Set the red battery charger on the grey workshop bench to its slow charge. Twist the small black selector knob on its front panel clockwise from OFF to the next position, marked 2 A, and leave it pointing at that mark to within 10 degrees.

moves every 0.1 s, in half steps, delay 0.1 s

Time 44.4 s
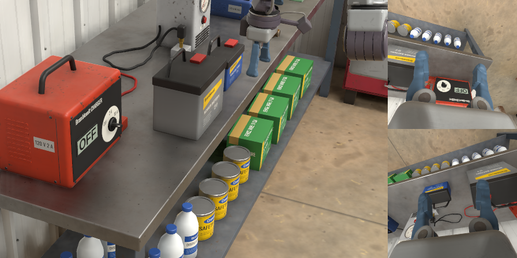C530 R560643650500600501461500408072e610579683 L543647564500600500461500408072e594570597

hold
L490504502496504505500
L474512507491510511500
L447522513483520520500e485510521
L425530518478528529500e483510520
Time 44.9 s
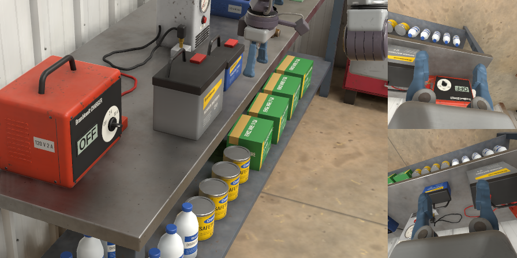C530 R560644650500600501461500408072e610579683 L540648565495600496456494410072e593571598

L407538524472538537500e482510516
L396544528467546543460e474510515
L391546531463552544460e464514515
L391548531462556546462e455520520
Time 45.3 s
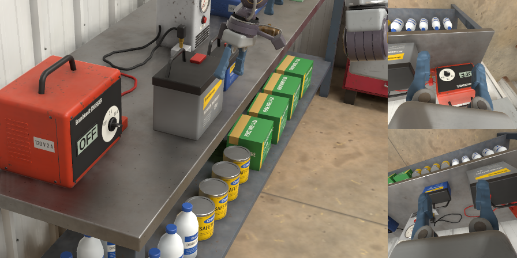C530 R560643650500600501461501408072e610579683 L523656569472594483440469426060e588573601

L396548531463558544500e445524516
L402550530463560544500e434530513
L406552531463560544500e427534504
L410554529463560544500e418546507
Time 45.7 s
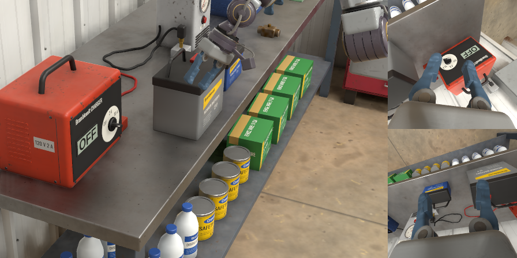C530 R560643650500600501461501408072e610579683 L508663573447582478432443454032e580576603

L416556529463560544500
L420558530464560546500
L426562529466560544500
L433566527466558547500
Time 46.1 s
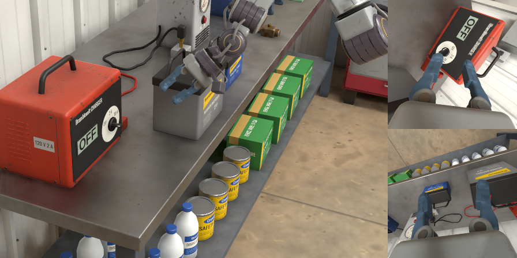C530 R560643650500600501461500408072e610579683 L493673578423562485439421491030e566585604

L437568526467558548500
L444570523468556551500
L450570523469554552500
L458572522469552555500
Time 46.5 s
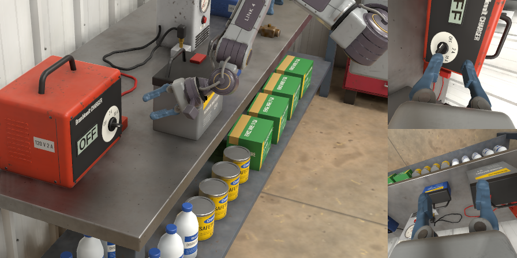C530 R560643650500600501461500408072e610579683 L482684582407537504465409524030e551604607

L466566519472550555500
L474558515476544550500
L484544510481534544500
L492530506486526535500
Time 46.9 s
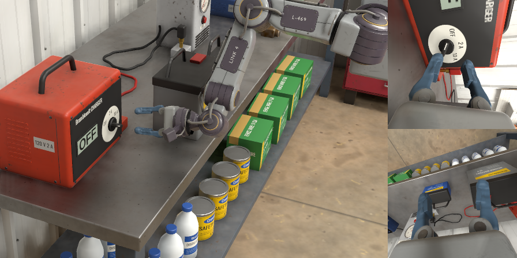C530 R560643650500600501461500408072e610579683 L476696586405509529505410544030e542633602

L497518503491516524500
hold
L500502500498504506500
hold
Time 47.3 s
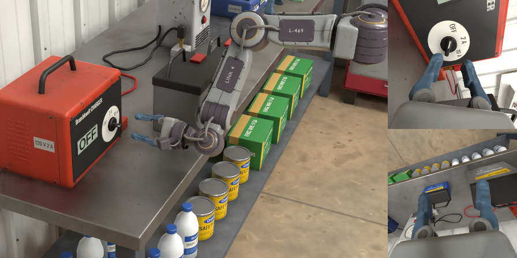C530 R560643650500600501461500408072e610579683 L475698586406501535517413547030e541639599

L500500500
hold
L496502502
L483504502
L466508503
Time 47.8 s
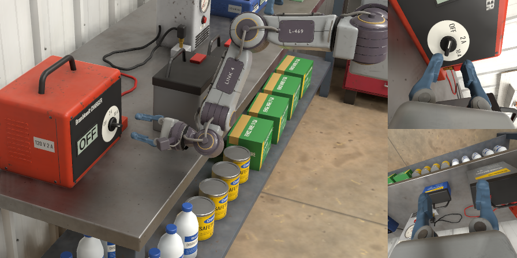C530 R560644650500600501461500408072e610579683 L475698586407500536518414547030e541640598

L454508506
L450508507
L457504511
L467502509500500497487
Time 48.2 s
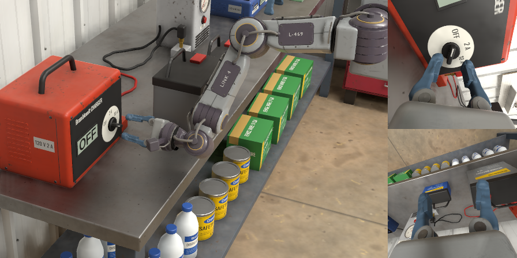C530 R560643650500600501461500408072e610579683 L468699587407500536518414547030e541644597

L478500508
L488502505
L495502503500500500500
L497500500
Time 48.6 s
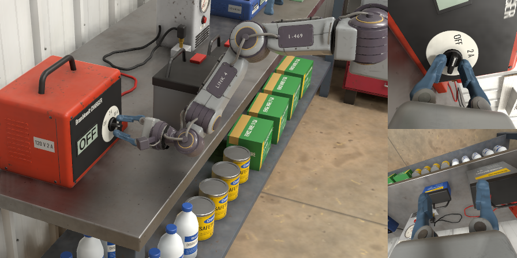C530 R560643650500600501461500408072e610579683 L464699588407501536518413547017e542645597

hold
L500500500500500500483
L500500500
hold
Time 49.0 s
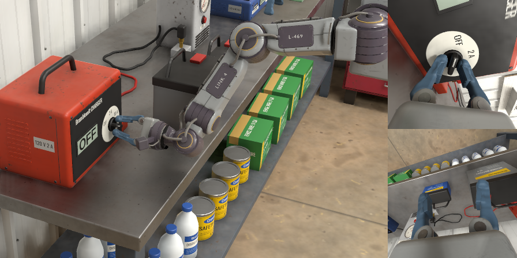C530 R560644650500600501461500408072e610579683 L464699588407500536518413547017e542645597

hold
hold
hold
hold
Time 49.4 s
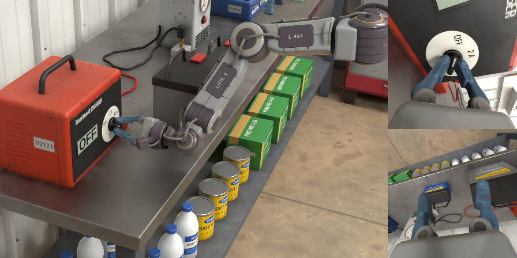C530 R560644650500600501461500408072e610579683 L464699588407500536518413547009e542645597

hold
hold
hold
L500500500481500507500
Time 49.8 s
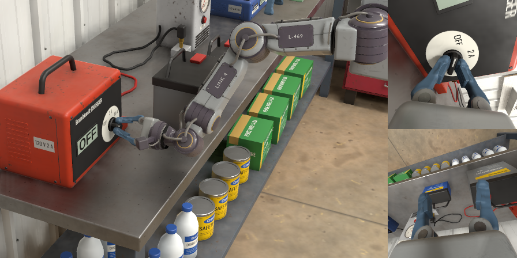C530 R560644650500600501461500408072e610579683 L464699588407500536518413547008e542645597

L500500500462500515500
L500500500434500526500
L500500500416500534500
L500500500405500538500
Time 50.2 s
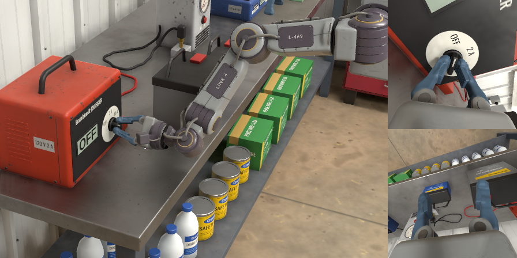C530 R560644650500600501461500408072e610579683 L464699588407500536525430566008e542647598

L500500500404500537500
L500500500415500533500
L500500500431500526500
L500500500452500520500e504510501
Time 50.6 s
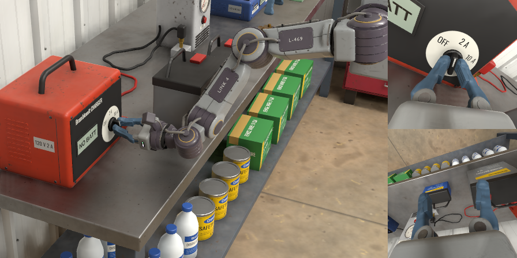C530 R560643650500600501461501408072e610579683 L464699588407500536535479591008e544651600

L500500500468500513500
L500500500484500507500
L500500500492500504500
hold
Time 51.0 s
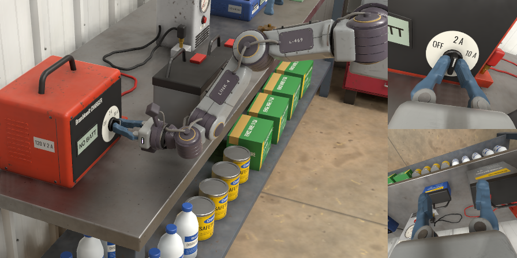C530 R560644650500600501461500408072e609579683 L464699588407500536536498593008e544652600

hold
hold
L500500500500500500510
hold
hold
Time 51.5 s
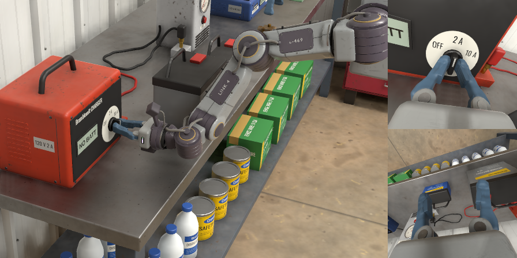C530 R560644650500600501461500408072e609579683 L464699588407500536536499593009e545652600

hold
hold
hold
L508500496500500500540
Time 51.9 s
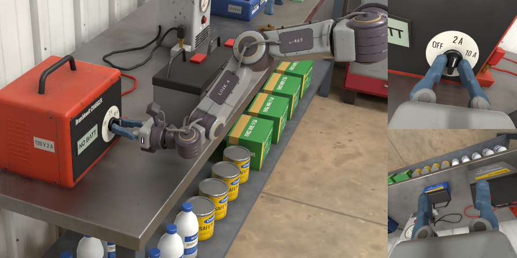C530 R560644650500600501461500408072e609579683 L464699589407500536536499593018e545652600

L525500489500500500540
L546500479500500500540
L570502470500500500540
L582500467500500500533
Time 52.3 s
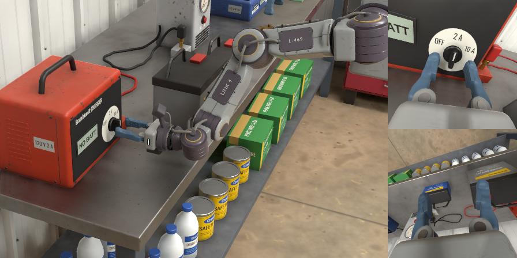C530 R560644650500600501461500408072e609579683 L470699585406500535535499594048e543649600

L584500468
L570500475
L551500483
L530500492
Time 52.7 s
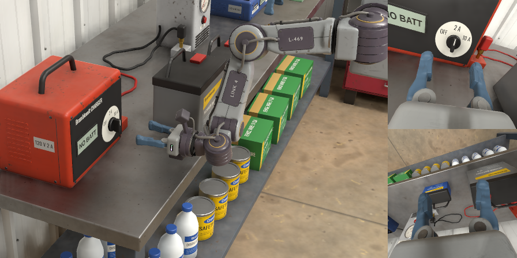C530 R560644650500600500461500408072e609579683 L482699581406501535535499594062e541644595

L514500496
hold
hold
hold
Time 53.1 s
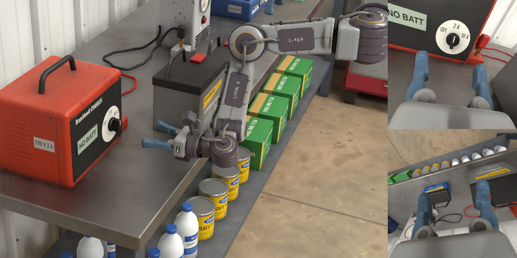C530 R560644650500600501461500408072e610579683 L485700580406500535535499594072e540643592

hold
hold
hold
hold
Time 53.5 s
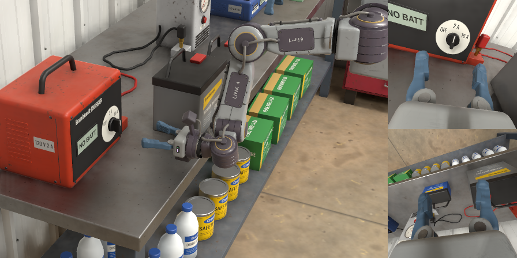C530 R560644650500600501461500408072e609579683 L485700580407500536536499593072e540643592

hold
hold
hold
hold
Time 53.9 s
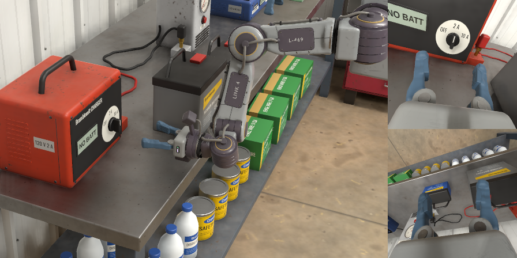C530 R560644650500600501461500408072e609579683 L485700580407500536536499593072e540643592

done
